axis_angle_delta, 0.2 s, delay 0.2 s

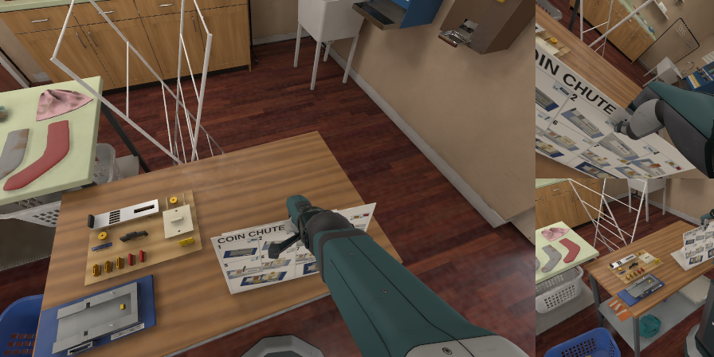R 36 484 269, 1 -1 -100, -4 100 -1, 0, tips 13 35 124, 17 47 124, 4 49 122. Base. Head 85 55. Camera -53 245 826, 5 57 -82, 100 -9 0

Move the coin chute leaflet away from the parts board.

position: -0.8 3.0 -1.9; rotation: 0.76 0.65 0.00 0.7; thumb: 0.7 3.0 -1.3; index: 0.2 -1.3 -0.6; middle: 0.1 -0.7 -0.4
base: 0.0 0.0 0.0
head: -0.1 0.0
